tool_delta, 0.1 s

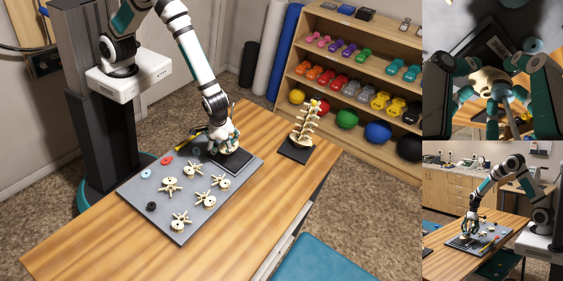R 113 815 868, 20 95 25, 64 -32 70, 58, tips 0 -37 147, 35 -11 147, 22 30 147, -22 30 147, -35 -11 147. Base. Camera 921, 6 68 73, 100 -8 0

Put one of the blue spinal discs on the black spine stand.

R500496500500500500508t500490500i509497500m496508498r506508497l491497500 B500500500
